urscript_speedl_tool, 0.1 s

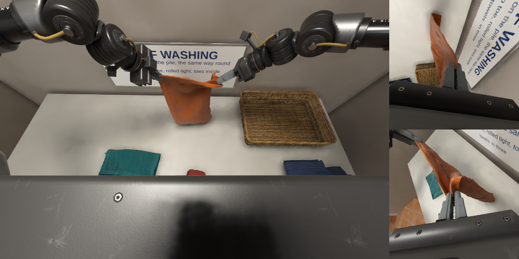R 99 417 424, -75 66 6, 36 32 87, 6. L -133 404 425, 34 85 41, 0 -43 90, 3. Base. Head 0 63. Camera 817, 0 89 45, 100 0 0

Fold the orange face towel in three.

speedl(in_tool([0.071, 0.023, -0.042, 0.14, 0.29, -0.33]), a=5) # right
rq_move(246) # right
speedl(in_tool([-0.011, 0.075, -0.041, -0.12, 0.04, 0.02]), a=5) # left
rq_move(255) # left
set_base([0.000, 0.000, 0.00])
set_head([0.00, 0.00])
